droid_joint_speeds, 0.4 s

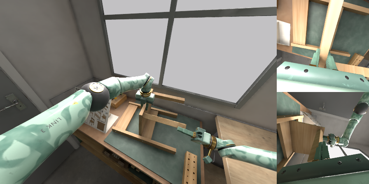R joints 58 66 -104 97 18 57 73, 414 -202 276, 40 92 3, -41 15 90, 0. L joints 92 -11 -117 35 -94 89 -1, 566 -11 273, 1 0 -100, -31 -95 0, 20. Torso joints 452. Base. Head 3 36. Camera 120 5 735, 80 5 -59, 6 -100 0

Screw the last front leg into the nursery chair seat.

[0.00, -0.02, 0.00, -0.04, -0.02, 0.03, 0.00, 0.68, -0.04, -0.06, -0.01, -0.14, 0.01, 0.04, -0.09, 1.00, 0.000, 0.000, 0.000, -0.003, 0.00, 0.00]
